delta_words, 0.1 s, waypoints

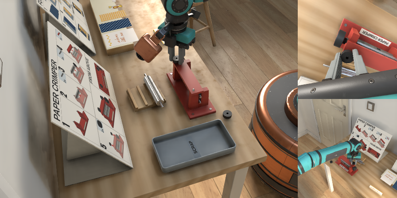R 43 665 821, 0 100 1, 81 1 -59, 25. Camera 765, -5 72 69, 100 7 0

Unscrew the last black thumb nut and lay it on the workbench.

R away 1 ccw 46 close 9
